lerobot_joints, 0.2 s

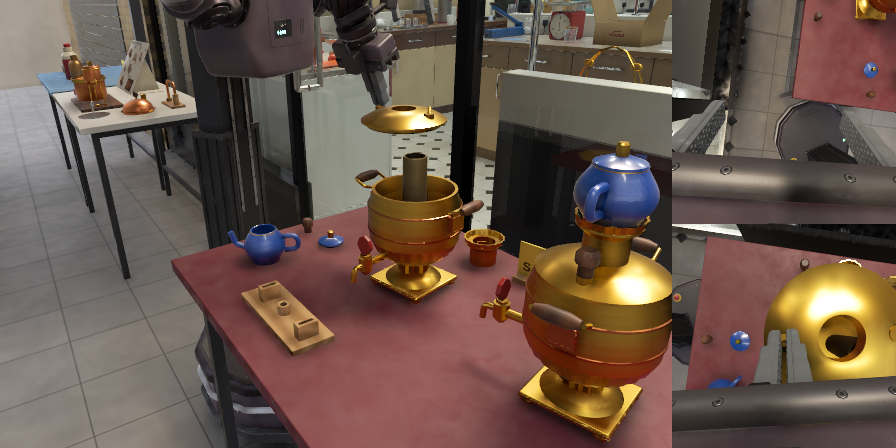R joints 120 64 -112 112 -66 25 -113, 473 -201 349, 10 41 -91, 97 -24 0, 5. L joints 41 113 -2 141 -69 39 -54, 342 261 462, 33 -28 -90, -42 -90 12, 110. Torso joints 753. Base. Camera 932 -1118 540, -48 78 -40, 86 51 -4
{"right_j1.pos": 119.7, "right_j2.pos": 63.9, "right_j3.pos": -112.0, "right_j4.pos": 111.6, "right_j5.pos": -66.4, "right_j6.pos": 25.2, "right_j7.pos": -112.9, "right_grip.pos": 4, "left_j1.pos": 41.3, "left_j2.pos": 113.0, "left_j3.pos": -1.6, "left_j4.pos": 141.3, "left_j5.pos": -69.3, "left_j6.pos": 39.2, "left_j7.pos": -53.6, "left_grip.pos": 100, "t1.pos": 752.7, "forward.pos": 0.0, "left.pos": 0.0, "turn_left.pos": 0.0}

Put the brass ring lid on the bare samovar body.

{"right_j1.pos": 117.8, "right_j2.pos": 62.8, "right_j3.pos": -113.7, "right_j4.pos": 104.1, "right_j5.pos": -66.5, "right_j6.pos": 25.8, "right_j7.pos": -119.4, "right_grip.pos": 0, "left_j1.pos": 41.5, "left_j2.pos": 113.0, "left_j3.pos": -1.8, "left_j4.pos": 141.4, "left_j5.pos": -69.4, "left_j6.pos": 39.2, "left_j7.pos": -53.6, "left_grip.pos": 100, "t1.pos": 752.7, "forward.pos": -0.1, "left.pos": -0.2, "turn_left.pos": 0.0}
